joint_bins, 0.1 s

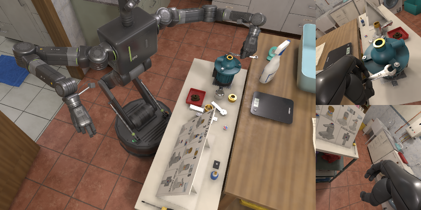R joints 73 131 -65 139 82 -48 28, 262 -470 1046, 11 -11 -99, 98 -16 12, 35, tips 15 22 125, 24 72 126, 6 72 125, -10 40 66, -21 39 60. L joints 54 70 -35 68 106 -93 -55, 434 490 962, -18 -8 -98, -60 80 5, 2, tips 17 -34 106, 18 -57 109, 7 -45 63, -10 -43 56, -22 -42 51. Torso joints 284. Base. Camera 876 -569 1976, -44 37 -82, 69 72 -4

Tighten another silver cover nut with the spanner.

128 128 128 128 128 128 128 95 128 128 128 128 128 128 128 128 128 128 128 128 128 128 128 131 127 128 126 127 126 128 0 128 128 128 128 128 128 128 128 128 128 128 128 128 128 128 128 128 128 128
